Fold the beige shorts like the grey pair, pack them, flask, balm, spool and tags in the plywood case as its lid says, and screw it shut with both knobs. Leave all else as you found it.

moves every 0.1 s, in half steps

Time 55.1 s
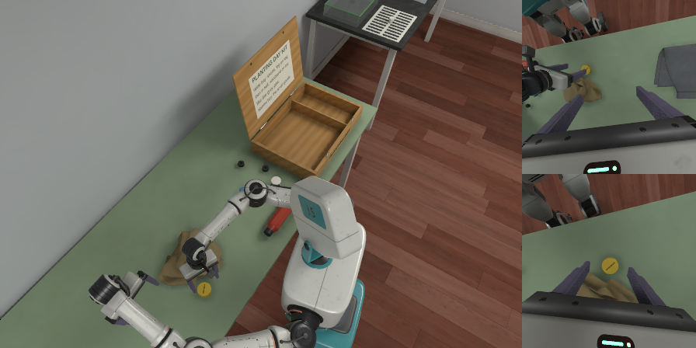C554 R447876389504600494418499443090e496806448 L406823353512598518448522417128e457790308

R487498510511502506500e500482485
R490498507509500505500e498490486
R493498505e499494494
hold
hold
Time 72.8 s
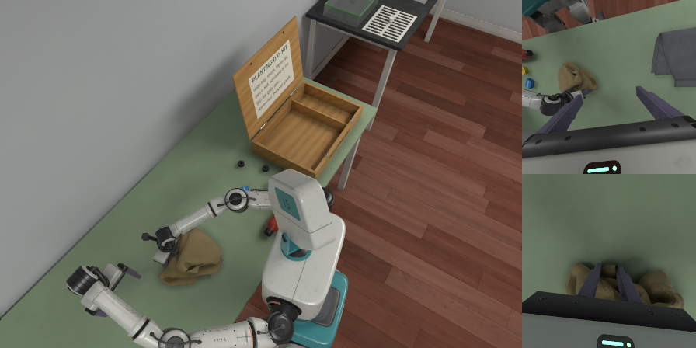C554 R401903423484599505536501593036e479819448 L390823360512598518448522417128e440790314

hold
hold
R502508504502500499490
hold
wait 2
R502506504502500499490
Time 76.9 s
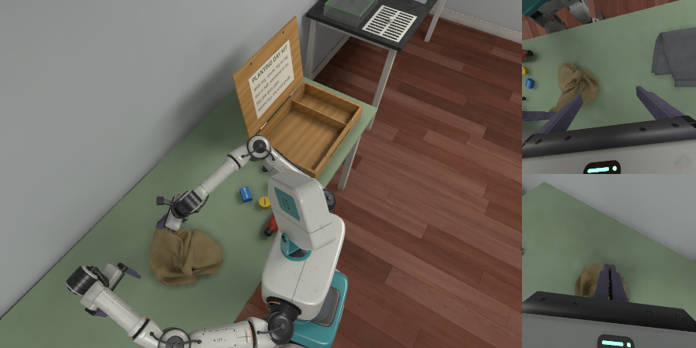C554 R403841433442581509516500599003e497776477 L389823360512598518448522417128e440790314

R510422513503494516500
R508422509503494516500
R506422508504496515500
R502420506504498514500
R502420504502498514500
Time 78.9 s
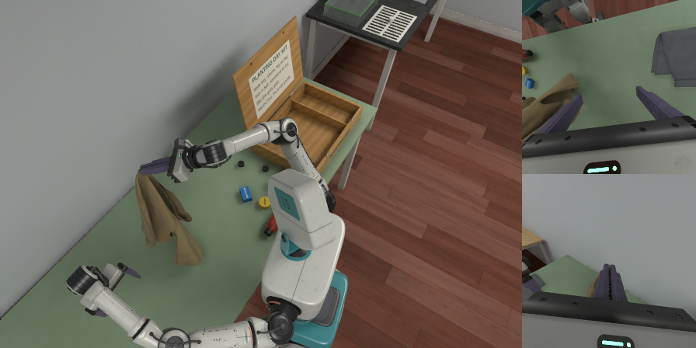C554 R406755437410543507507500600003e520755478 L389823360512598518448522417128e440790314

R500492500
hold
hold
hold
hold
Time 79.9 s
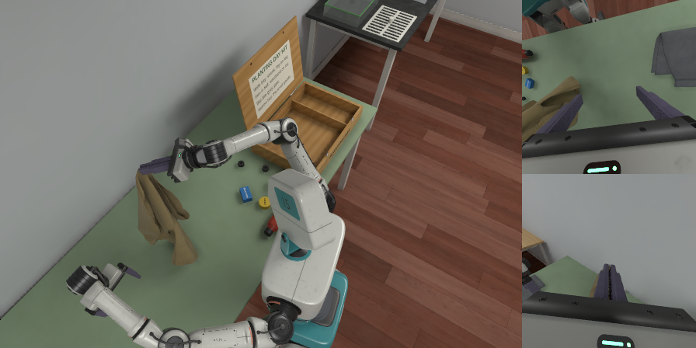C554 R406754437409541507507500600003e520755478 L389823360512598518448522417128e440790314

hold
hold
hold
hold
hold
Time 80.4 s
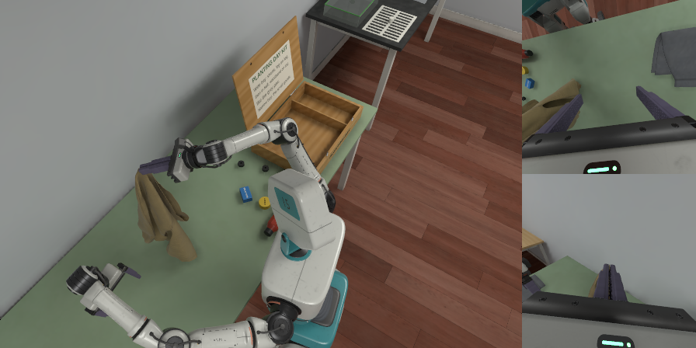C554 R406754437409541507507500600003e520755478 L389823360512598518448522417128e440790314

hold
hold
hold
hold
hold
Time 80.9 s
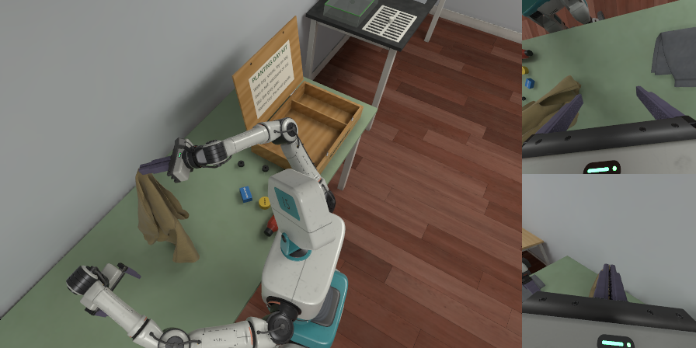C554 R406754437409541507507500600003e520755478 L389823360512598518448522417128e440790314

hold
hold
hold
hold
hold
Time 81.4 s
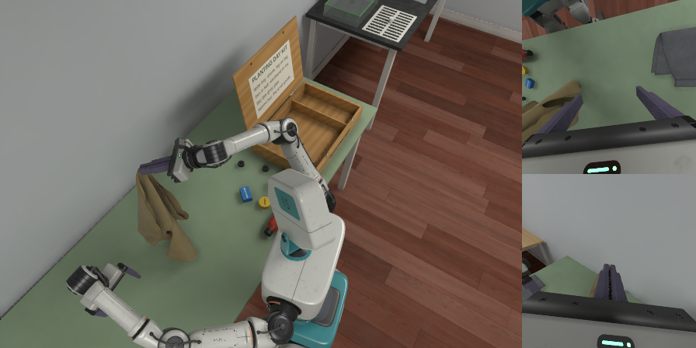C554 R406754437409541507507500600003e520755478 L389823360512598518448522417128e440790314

hold
hold
hold
hold
hold
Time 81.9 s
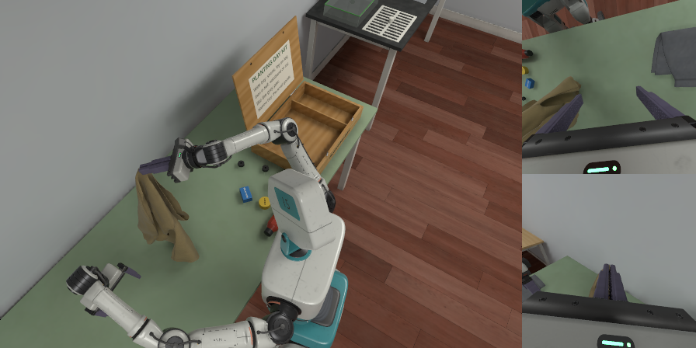C554 R406754437409541507507500600003e520755478 L389823360512598518448522417128e440790314

hold
hold
hold
hold
hold
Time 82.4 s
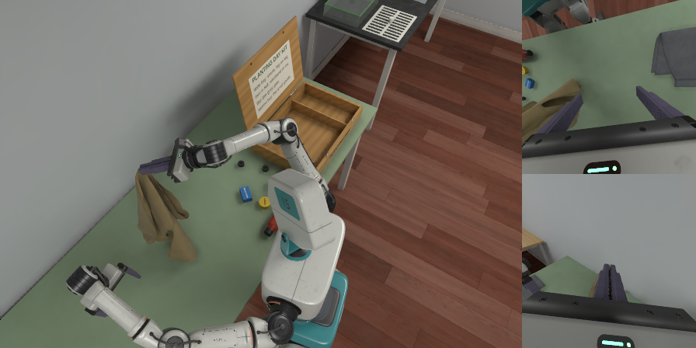C554 R406754437409541507507500600003e520755478 L389823360512598518448522417128e440790314

hold
hold
hold
hold
hold
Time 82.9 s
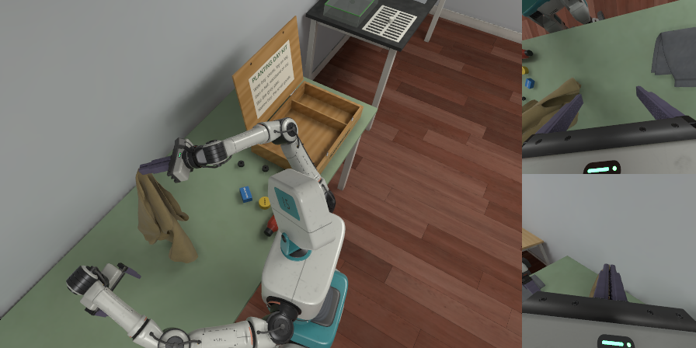C554 R406754437409541507507500600003e520755478 L389823360512598518448522417128e440790314

hold
hold
hold
hold
hold
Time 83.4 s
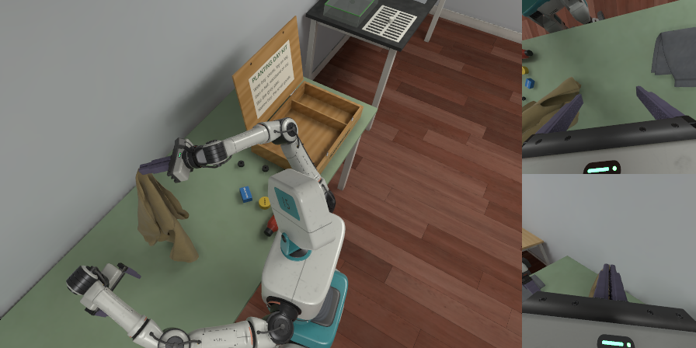C554 R406754437409541507507500600003e520755478 L389823360512598518448522417128e440790314

hold
hold
hold
hold
hold
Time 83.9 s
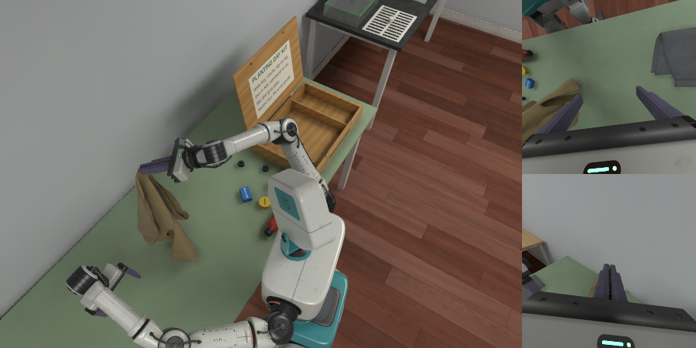C554 R406754437409541507507500600003e520755478 L389823360512598518448522417128e440790314

hold
hold
hold
hold
hold
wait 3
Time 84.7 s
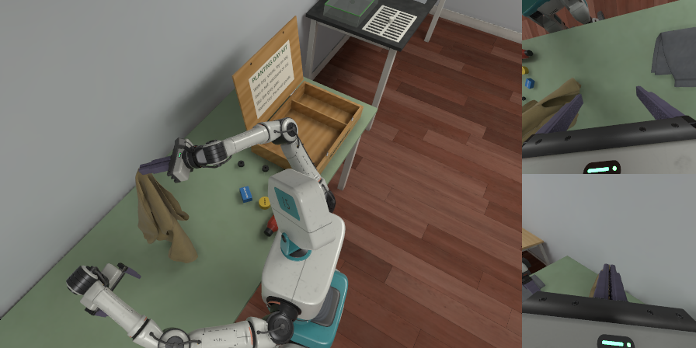C554 R406754437409541507507500600003e520755478 L389823360512598518448522417128e440790314

hold
hold
hold
hold
hold
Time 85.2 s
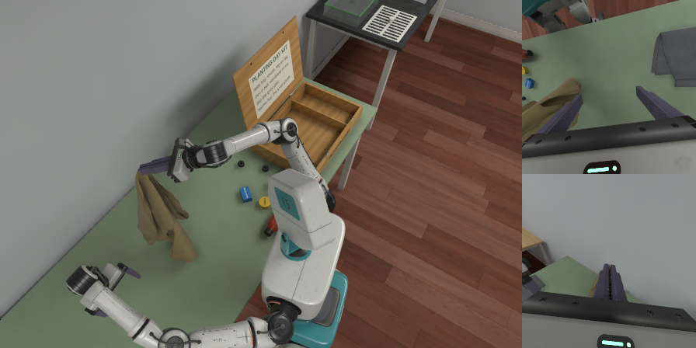C554 R406754437409541507507500600003e520755478 L389823360512598518448522417128e440790314

hold
hold
hold
hold
hold
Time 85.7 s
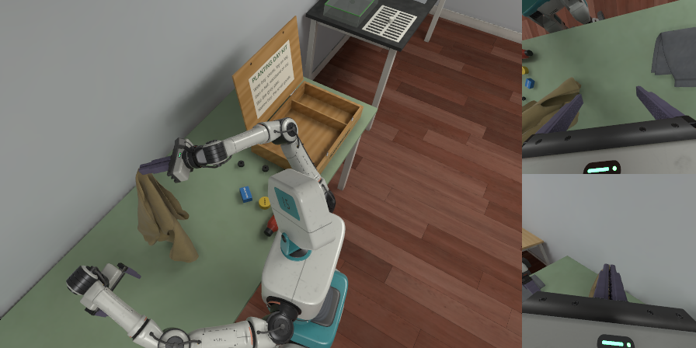C554 R406754437409541507507500600003e520755478 L389823360512598518448522417128e440790314

hold
hold
hold
hold
hold
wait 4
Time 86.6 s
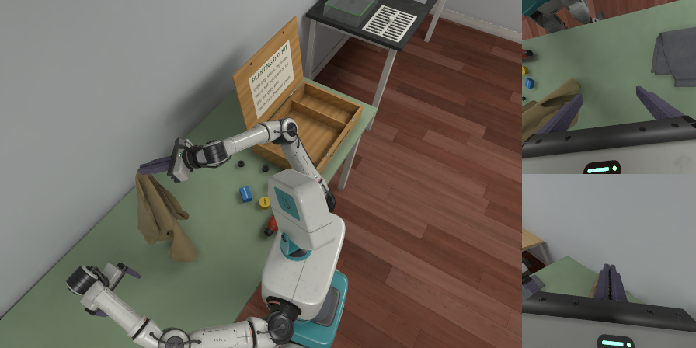C554 R406754437409541507507500600003e520755478 L389823360512598518448522417128e440790314

hold
hold
hold
hold
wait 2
L504502500500492500497
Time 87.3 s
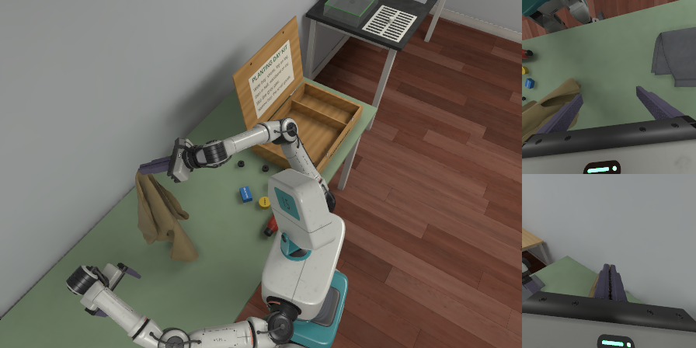C554 R406754437409541507507500600003e520755478 L389823360512598518448522417128e440790314

L512506502500484500490
L516508502500476500500
L520510502500468500484e512500458
L525512502500466500500e515498454
L525512502500466500493
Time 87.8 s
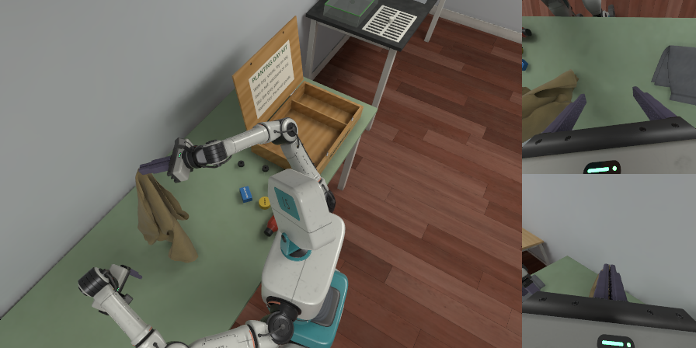C554 R406754437409541507507500600003e520755478 L394825360506598520470521407112e443791304

L523512503499466498500
L522512501499464498494
L522512501500464500500
L522512501500466500493
L523512503500466500500
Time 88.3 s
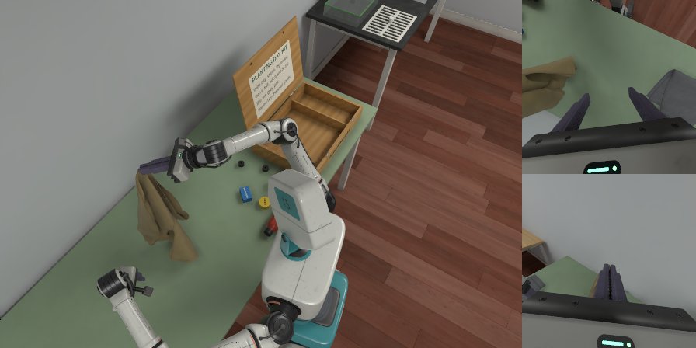C554 R406754437409541507507500600003e520755478 L400829361499598520503520402092e446794296

L523512503499466498493
L522510501499466498500
L523510503502466499495
L523510508502466499500
L524510509501466497497
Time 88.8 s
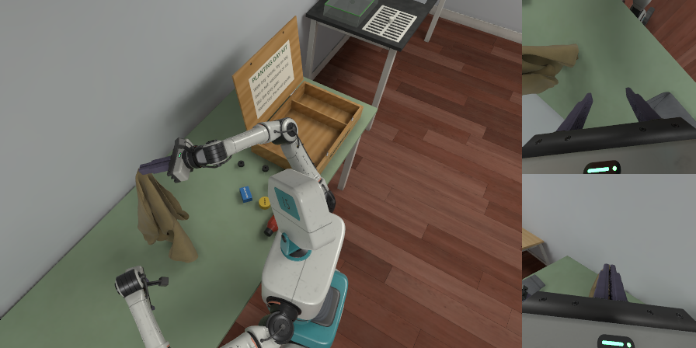C554 R406754437409541507507500600003e520755478 L406832362494598519532521407080e449795290

L523506518507468495500
L524504525512468493500e507498491
L525504528511468491500
L527502532512470493496
L526500535514470492500
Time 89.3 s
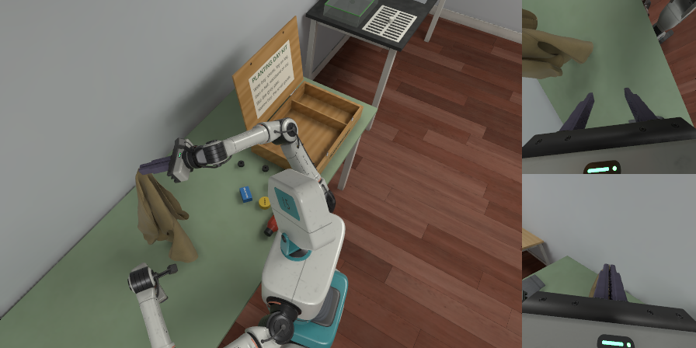C554 R406754437409541507507500600003e520755478 L414834369492596525562525426073e450795289

L525500533514468492497
L522502532514468492500
L522502532514470492500
L524502531512470493500
L525502533512468493495
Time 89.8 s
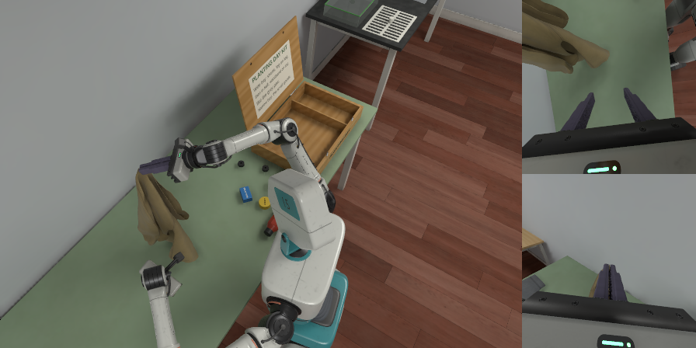C554 R406754437409541507507500600003e520755478 L420834378490593535583527451070e450796288

L523500534514468492500
L522500532514470492500
L522502532514470492500e504492498
L523502534514468492496
L523500534512468493500
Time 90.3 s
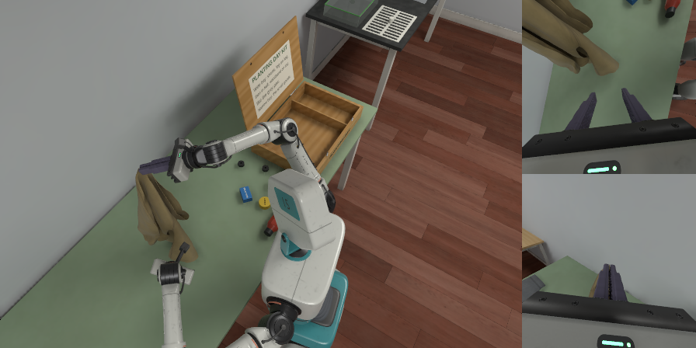C554 R406754437409541507507500600003e520755478 L426834387485590542594525479061e451794288

L521500534512470493500
L518498538515470496500
L517496540518472497500
L517494545519472498500
L514494548520472500500
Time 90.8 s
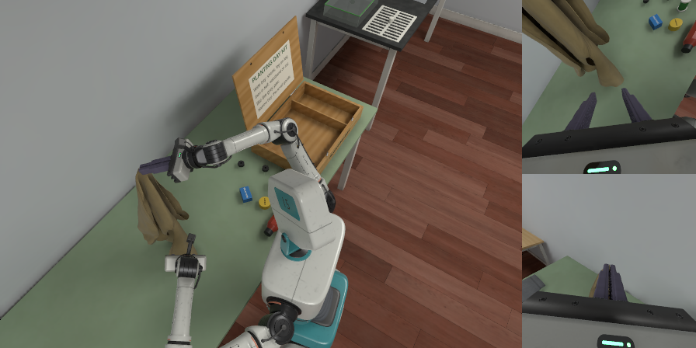C554 R406754437409541507507500600003e520755478 L432834399475583550597521514061e449792291

L514494548522472501500
L514492548522472501500
L514492548520472502500e487478540
L514492548520472502500e487476547
L512492549522472499500e486480554
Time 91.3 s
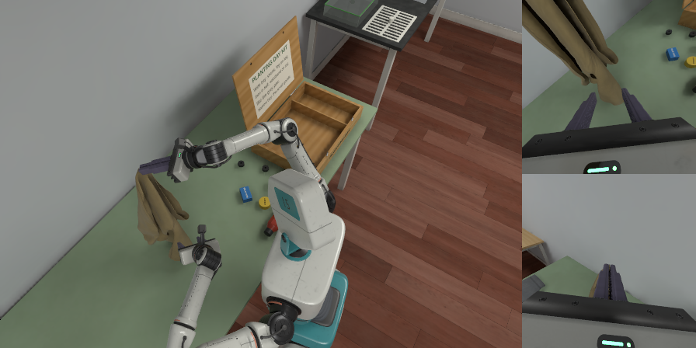C554 R406754437409542507507500600003e520755478 L436832412459572556589517543061e445787301

L512492547522472499500
L513492546522472501500
L513494546522472501500
L513494546520472500500
L513492545520472500500
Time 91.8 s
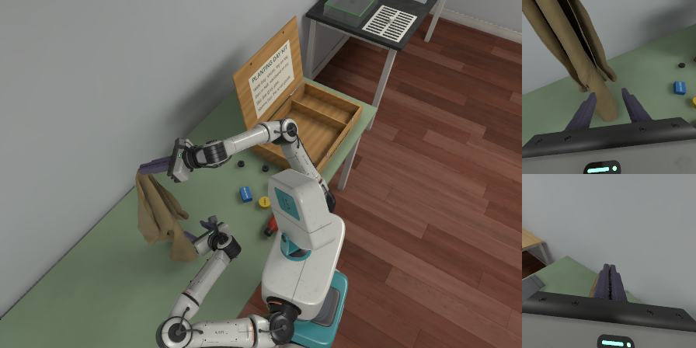C554 R406754437409542507507500600003e520755478 L439830424445561557575508565061e442783322

L511494536518478501500
L508496525513484501500e504490550
L503498512
hold
L500500500500500500500
hold
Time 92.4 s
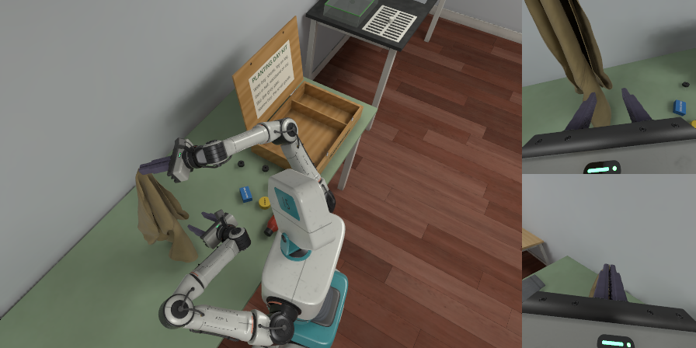C554 R406754437409541507507500600003e520755478 L441829432436554554564500577061e442781334

hold
hold
hold
hold
L491506504504496498496
L480512509508490494490
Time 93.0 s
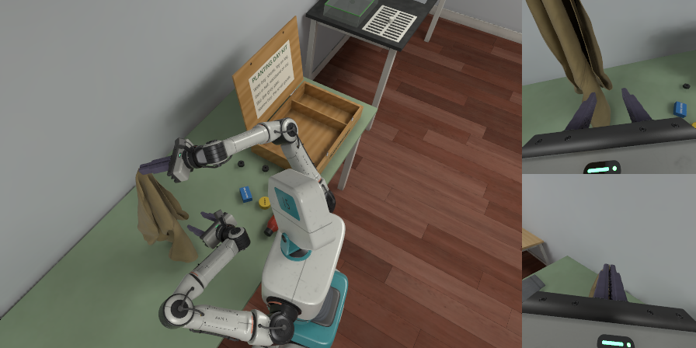C554 R406754437409541507507500600003e520755478 L439830432435554554563498578061e442782334

L470518515511484491500
L461524521515480489483
L459528522517478488500
L459526522517480488500
L461526525510488493500e494522516
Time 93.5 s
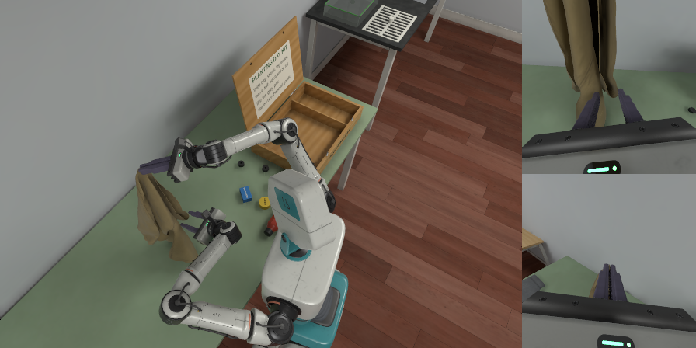C554 R406754437409541507507500600003e520755478 L428837438432554549546480586044e439790339

L463526525504496498500e497516512
L471522519502498499500
L480516513
L490508507
hold
